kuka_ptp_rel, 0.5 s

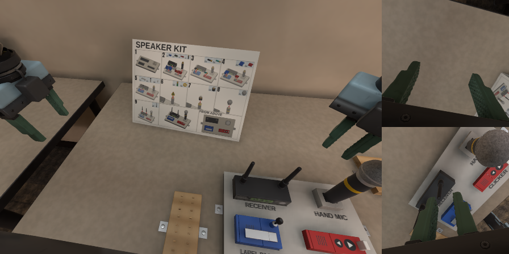R joints 130 55 -77 122 -74 104 111, 413 -239 234, 1 1 -100, -66 -75 -1, 23. L joints 132 73 -84 120 102 -103 -42, 415 360 212, 0 0 -100, 100 0 0, 69. Torso joints 364. Base. Camera 207 10 483, 66 9 -75, 13 -99 0

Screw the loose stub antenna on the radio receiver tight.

R: PTP_REL {A1 -0.83, A2 13.27, A3 2.42, A4 -4.83, A5 -1.79, A6 4.80, A7 -29.17}
L: PTP_REL {A1 -0.16, A2 0.01, A3 -0.14, A4 -0.11, A5 -0.14, A6 0.16, A7 -0.15}
SET_torso({t1 0.8})
